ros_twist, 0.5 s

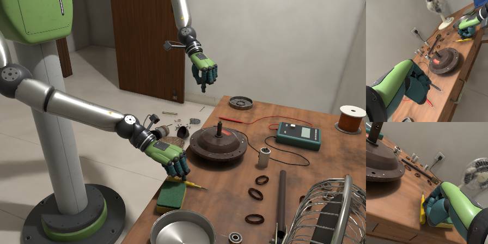R 747 -85 745, 42 4 -91, 90 8 43, 0, tips 21 44 81, 17 47 124, 6 44 74, -10 40 66, -22 38 60. L 620 251 876, 21 -9 -97, -88 41 -23, 0, tips 21 -44 80, 17 -48 125, 6 -44 75, -10 -40 66, -22 -38 60. Camera 1103 -649 1318, -47 73 -50, 84 54 1

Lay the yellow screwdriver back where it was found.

right_twist: {linear: {x: 0.058, y: -0.017, z: 0.000}, angular: {x: 0.00, y: 0.00, z: 0.00}}
right_gripper: {position: 0.000}
right_thumb: {thumb_x: 0.000, thumb_y: 0.000, thumb_z: 0.000}
right_index: {index_x: 0.000, index_y: 0.000, index_z: 0.000}
right_middle: {middle_x: 0.000, middle_y: 0.000, middle_z: 0.000}
right_ring: {ring_x: 0.000, ring_y: 0.000, ring_z: 0.000}
right_little: {little_x: 0.000, little_y: 0.000, little_z: 0.000}
left_twist: {linear: {x: 0.000, y: 0.000, z: 0.000}, angular: {x: 0.00, y: 0.00, z: 0.00}}
left_gripper: {position: 0.000}
left_thumb: {thumb_x: 0.000, thumb_y: 0.000, thumb_z: 0.000}
left_index: {index_x: 0.000, index_y: 0.000, index_z: 0.000}
left_middle: {middle_x: 0.000, middle_y: 0.000, middle_z: 0.000}
left_ring: {ring_x: 0.000, ring_y: 0.000, ring_z: 0.000}
left_little: {little_x: 0.000, little_y: 0.000, little_z: 0.000}
